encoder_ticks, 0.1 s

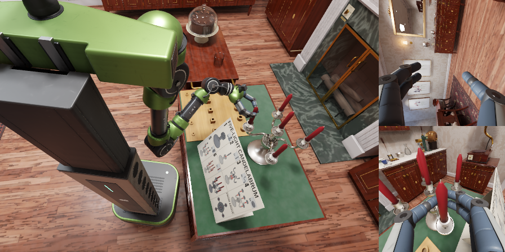R joints 39 -16 135 -51 -62 146, 212 -590 1107, -55 -77 -33, -82 58 1, 13, tips 0 -15 144, 12 15 146, -12 16 147. L joints 14 -19 140 0 -81 0, 501 326 1083, 95 24 -18, -17 -4 -98, 80, tips 0 49 146, 12 -48 147, -12 -48 147. Torso joints 674. Base. Camera -347 -345 1817, 53 5 -85, 12 -99 2
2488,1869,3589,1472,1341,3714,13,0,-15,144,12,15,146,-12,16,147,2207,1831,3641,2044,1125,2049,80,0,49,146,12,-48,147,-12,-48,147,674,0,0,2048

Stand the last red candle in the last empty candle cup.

2489,1864,3583,1469,1349,3723,0,0,-12,143,12,12,145,-12,12,146,2207,1831,3641,2045,1125,2049,80,0,49,146,12,-48,146,-12,-48,146,674,0,0,2048
